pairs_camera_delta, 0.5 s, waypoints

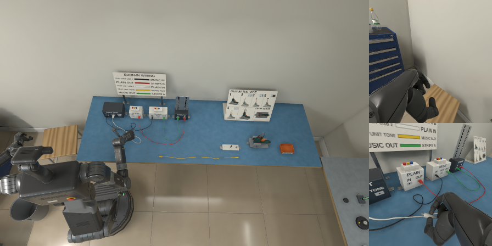R -475 92 1819, -33 6 94, 82 -47 32, 0, tips 18 35 106, 19 55 108, 7 45 63, -11 43 56, -22 42 51. L -1177 98 1640, 22 -14 97, 92 37 -15, 14, tips 17 -27 106, 17 -67 108, 7 -44 74, -10 -41 66, -21 -39 59. Base. Camera 1710, 5 -49 -87

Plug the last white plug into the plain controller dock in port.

R: position x=+12 y=-65 z=+37 rotation rx=-0.9 ry=+10.7 rz=+18.7 grip=-1 thumb thumb_x=+0 thumb_y=+7 thumb_z=-4 index index_x=+1 index_y=-6 index_z=-4 middle middle_x=+0 middle_y=+0 middle_z=-1 ring ring_x=+0 ring_y=+1 ring_z=-1 little little_x=+1 little_y=-1 little_z=+0 | L: position x=+0 y=+0 z=+1 rotation rx=+0.0 ry=+0.0 rz=+0.1 grip=+1 thumb thumb_x=+0 thumb_y=+1 thumb_z=+1 index index_x=+0 index_y=+0 index_z=+0 middle middle_x=+0 middle_y=+0 middle_z=+0 ring ring_x=+0 ring_y=+0 ring_z=+0 little little_x=+0 little_y=+0 little_z=+0 | base forward=+0 left=+0 turn_left=+0.0
